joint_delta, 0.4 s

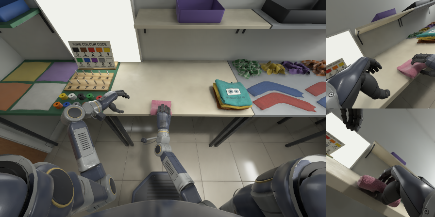R joints 67 -18 -88 67 26 43 -42, 513 15 796, 88 0 -47, 47 -1 88, 33, tips 16 25 124, 21 71 125, 4 76 125, -13 72 121, -27 74 109. L joints 35 9 -8 107 55 -77 -35, 490 211 898, 29 -42 -86, -86 28 -43, 67, tips 15 -6 125, 21 -88 126, 4 -88 125, -13 -88 122, -27 -89 109. Torso joints 556. Base. Head 0 55. Camera 104 1 1406, 57 0 -82, 0 -100 0

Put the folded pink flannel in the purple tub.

R501503497484497515508487t500507500i500493500m500488500r500493500l500492500 L500500500500500500500499t500500500m500500499r500500500l500499500
